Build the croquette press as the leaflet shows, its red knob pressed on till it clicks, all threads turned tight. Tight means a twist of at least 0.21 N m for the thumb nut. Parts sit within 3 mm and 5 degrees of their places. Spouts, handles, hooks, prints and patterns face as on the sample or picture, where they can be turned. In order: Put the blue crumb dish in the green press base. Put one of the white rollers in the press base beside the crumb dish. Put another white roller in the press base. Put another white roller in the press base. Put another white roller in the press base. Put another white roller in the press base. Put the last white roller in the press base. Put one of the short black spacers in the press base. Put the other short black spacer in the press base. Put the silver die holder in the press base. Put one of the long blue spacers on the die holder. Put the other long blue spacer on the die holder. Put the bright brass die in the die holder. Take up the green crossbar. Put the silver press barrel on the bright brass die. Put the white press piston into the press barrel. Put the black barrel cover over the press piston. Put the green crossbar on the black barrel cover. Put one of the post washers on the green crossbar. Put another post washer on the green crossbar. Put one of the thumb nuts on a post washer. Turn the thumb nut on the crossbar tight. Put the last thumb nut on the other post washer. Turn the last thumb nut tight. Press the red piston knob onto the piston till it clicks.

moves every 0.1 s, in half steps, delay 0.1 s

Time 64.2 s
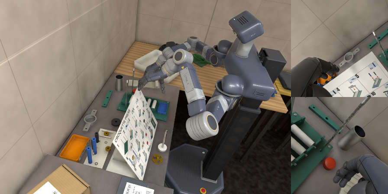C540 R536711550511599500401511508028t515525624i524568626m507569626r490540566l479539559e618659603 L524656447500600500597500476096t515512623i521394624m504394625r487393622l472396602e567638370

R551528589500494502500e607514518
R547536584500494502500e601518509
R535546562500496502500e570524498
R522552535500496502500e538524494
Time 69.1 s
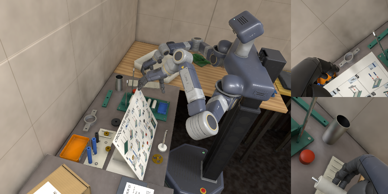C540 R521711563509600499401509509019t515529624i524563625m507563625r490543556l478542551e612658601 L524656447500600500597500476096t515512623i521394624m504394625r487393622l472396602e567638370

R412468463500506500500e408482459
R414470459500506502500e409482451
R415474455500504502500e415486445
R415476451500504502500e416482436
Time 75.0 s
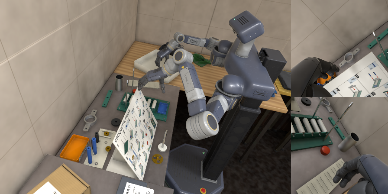C540 R555696579501600500409501458027t515526624i524568626m506568625r490540566l478539560e654660604 L524656447500600500597500476096t515512623i521394624m504394625r487393622l472396602e567638370

R555516589500482500500e539524486
R542530568500488502500e523522489
R528540543
R515528519
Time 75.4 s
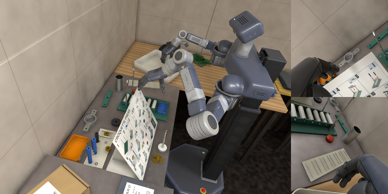C540 R565701597500600499414499449027t515526624i524568626m506568625r490540566l478539560e661666601 L524656447500600500597500476096t515512623i521394624m504394625r487393622l472396602e567638371

hold
R502500498502500498500
hold
hold
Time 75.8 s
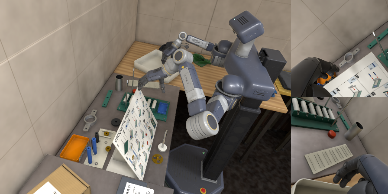C540 R566703598500600500414500449027t515526624i524568626m506568625r490540566l478539560e661666601 L524656447500600500597500476096t515512623i521394624m504394625r487393622l472396602e567638371

hold
hold
R500498498
hold
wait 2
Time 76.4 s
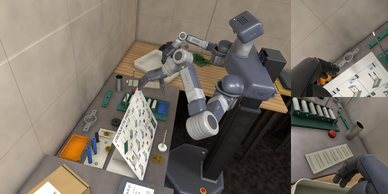C540 R566703598500600500414500449027t515526624i524568626m506568625r490540566l478539560e661666601 L524656447500600500597500476096t515512623i521394624m504394625r487393622l472396602e567638371

R502496498 L502496498
R502488498e500490500 L502490498e500488500
R502478498e500480500 L502478498e500476500
R502468500e500470500 L502468498e500468500
R502460500e498462500 L502460500e498462502
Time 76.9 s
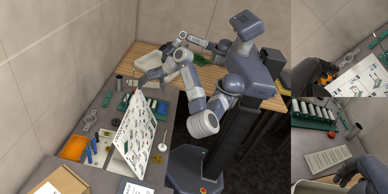C540 R566700598500600500414500449027t515526624i524568626m506568625r490540566l478539560e661662601 L524653447500600500597500476096t515512623i521394624m504394625r487393622l472396602e567633370

R502450498e498454502 L502450500e498454502
R502448498e498456502 L502448498e498456502
R502458498e498462500 L502458498e498462502
R502458500e498460500 L502460498e498460500
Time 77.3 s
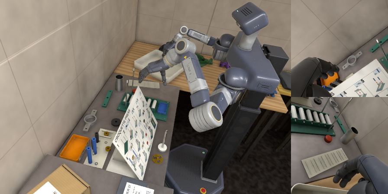C540 R566689598500600500414500449027t515526624i524568626m506568625r490540566l478539560e661652601 L524642447500600500597500476096t515512623i521394624m504394625r487393622l472396602e566624371

R502458500e498458500 L502458498e500458500
R502456498e498458500 L504458498e500458500
R502456498e498458500 L504458498e500458500
R502456498e500456500 L502458498e500458500
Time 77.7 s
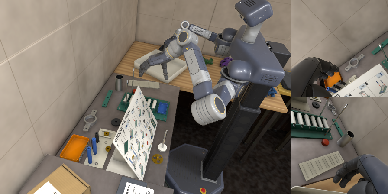C540 R566679598501600500414500449027t515526624i524568626m506568625r490540566l478539560e661643601 L524632447500600500597500476096t515512623i521394624m504394625r487393622l472396602e567614371

R502458498e500456500 L502458498e498458502
R502454500e498456500 L502454498e498456502
R502454500e498456500 L502454500e498456502
R502456498e498456500 L502456500e500456502
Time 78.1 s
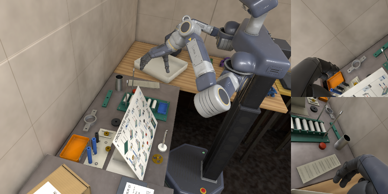C540 R566670598500600500414500449027t515526624i524568626m506568625r490540566l478539560e661633601 L524623447500600500597500476096t515512623i521394624m504394625r487393622l472396602e566604371

R502458498e498458500 L502458498e500458500
R502456498e498458500 L502456498e500458500
R502456498e498458500 L502456498e500458500
R502458498e498458500 L504458498e500460500
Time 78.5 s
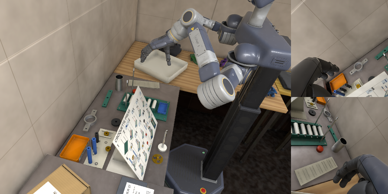C540 R566661598500600500414500449027t515526624i524568626m506568625r490540566l478539560e661623601 L524614447500600500597500476096t515512623i521394624m504394625r487393622l472396602e567595371

R502460500e498460500 L504462498e500462500
R502468500e500464500 L502468498e500464498
R502478498e500472498 L502478498e500474498
R502488498e500486500 L502490498e500488500
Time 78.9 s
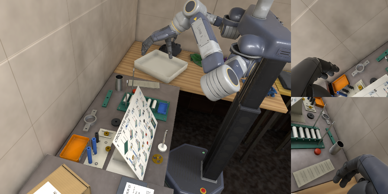C540 R566653598500600500414500449027t515526624i524568626m506568625r490540566l478539560e661616600 L524606447500600500597500476096t515512623i521394624m504394625r487393622l472396602e567587370

hold
hold
hold
hold
